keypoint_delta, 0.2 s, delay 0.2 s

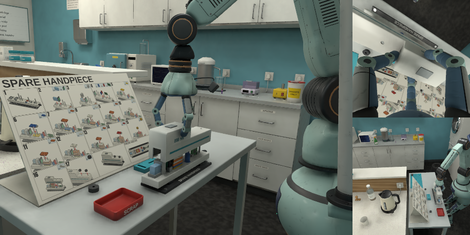R 11 189 723, 0 100 0, -56 0 -83, 56, tips 0 -34 146, 32 19 146, -31 18 146. Base. Camera 327, 1 22 98, 100 -4 0

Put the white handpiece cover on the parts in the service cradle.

R500505500492499488508499512t500519493i472486488m529487488
